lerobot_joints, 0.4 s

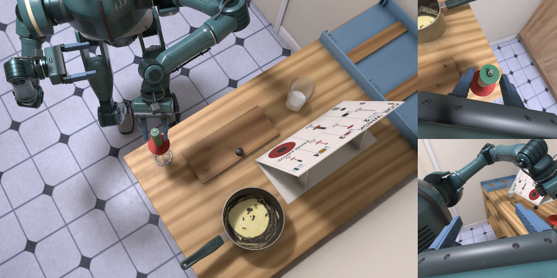R joints 36 22 -1 135 -71 83 -18, 295 -63 298, -8 99 -14, 99 10 10, 102. L joints 118 34 -105 106 -103 65 64, 552 89 217, 63 -14 -76, -22 -97 -1, 50. Torso joints 333. Base. Camera 980 149 1331, -32 8 -94, 21 98 1
{"right_j1.pos": 36.1, "right_j2.pos": 21.7, "right_j3.pos": -0.7, "right_j4.pos": 134.7, "right_j5.pos": -71.5, "right_j6.pos": 83.4, "right_j7.pos": -18.4, "right_grip.pos": 93, "left_j1.pos": 118.0, "left_j2.pos": 34.3, "left_j3.pos": -104.5, "left_j4.pos": 105.5, "left_j5.pos": -103.5, "left_j6.pos": 65.0, "left_j7.pos": 63.7, "left_grip.pos": 45, "t1.pos": 332.8, "forward.pos": 0.0, "left.pos": 0.0, "turn_left.pos": 0.0}

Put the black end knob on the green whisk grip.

{"right_j1.pos": 32.8, "right_j2.pos": 22.0, "right_j3.pos": -6.8, "right_j4.pos": 132.8, "right_j5.pos": -83.7, "right_j6.pos": 80.6, "right_j7.pos": -19.7, "right_grip.pos": 44, "left_j1.pos": 120.5, "left_j2.pos": 40.4, "left_j3.pos": -103.2, "left_j4.pos": 113.3, "left_j5.pos": -100.4, "left_j6.pos": 68.8, "left_j7.pos": 63.8, "left_grip.pos": 42, "t1.pos": 332.7, "forward.pos": 0.0, "left.pos": 0.0, "turn_left.pos": 0.0}
